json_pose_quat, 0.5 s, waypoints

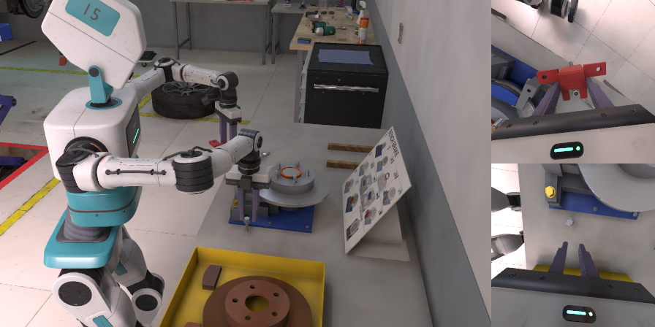R 482 -82 101, 0 0 -100, 96 -26 0, 28. L 427 336 142, -1 1 -100, -44 90 1, 64. Base. Camera 409 -1257 909, 5 88 -47, 100 -5 0
{"right": {"position": [0.482, -0.082, 0.101], "rotation": [0.000, -0.795, -0.607, -0.001], "gripper": 0.028}, "left": {"position": [0.427, 0.336, 0.142], "rotation": [0.002, 0.228, -0.974, -0.005], "gripper": 0.064}, "base": [0.000, 0.000, 0.000]}

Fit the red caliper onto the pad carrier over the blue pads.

{"right": {"position": [0.481, -0.081, 0.103], "rotation": [-0.001, -0.795, -0.607, -0.004]}, "left": {"position": [0.408, 0.205, 0.141], "rotation": [0.005, -0.064, -0.998, -0.001], "gripper": 0.054}, "base": [0.000, 0.000, 0.001]}
